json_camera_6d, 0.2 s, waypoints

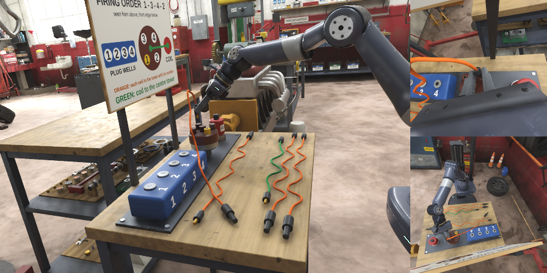R -23 -99 1076, -63 71 32, 10 -34 94, 17. Camera 1221, -10 -94 -32
{"arm": {"position": [-0.023, -0.099, 1.076], "rotation": [-0.773, -0.618, -0.145, 0.096, -0.339, 0.936], "gripper": 0.017}}

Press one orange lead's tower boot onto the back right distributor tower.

{"arm": {"position": [-0.021, -0.090, 1.080], "rotation": [-0.772, -0.619, -0.144, 0.096, -0.338, 0.936], "gripper": 0.000}}
